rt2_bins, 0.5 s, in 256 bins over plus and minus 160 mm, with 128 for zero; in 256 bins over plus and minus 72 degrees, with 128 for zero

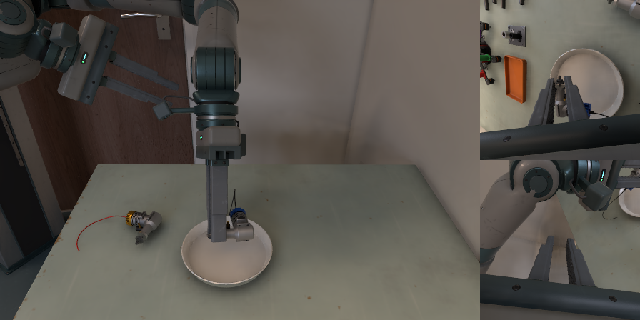R 618 71 228, 46 70 -55, 1 -62 -79, 22. L 803 -31 75, 31 -44 -84, -68 52 -52, 17. Camera 1088 -371 516, -48 68 -56, 82 58 0

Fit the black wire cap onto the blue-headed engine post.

0 128 128 128 128 128 128 210 129 127 100 127 128 128 254
